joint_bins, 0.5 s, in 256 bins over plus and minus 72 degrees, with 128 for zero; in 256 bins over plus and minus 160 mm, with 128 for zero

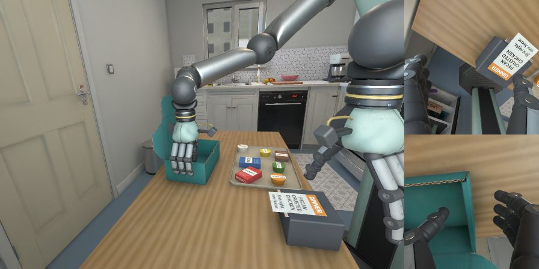R joints 43 9 -17 38 -58 -69 11, 630 -206 74, -1 0 -100, 61 80 -1, 70, tips 0 -45 145, 23 43 147, 0 43 147, -23 43 147. L joints 3 5 -18 107 17 -109 92, 456 163 158, 0 0 -100, 0 -100 0, 126, tips 0 76 145, 23 -74 147, 0 -74 147, -23 -74 147. Torso joints 829. Base. Camera 762 340 359, -30 -90 -32, -94 33 -4

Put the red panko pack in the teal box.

128 127 141 137 107 114 143 142 128 128 128 128 128 128 128 128 128 128 128 128 128 128 128 128 128 128 128 255 128 128 128 128 128 128 128 128 128 128 128 128 128 128 128 128
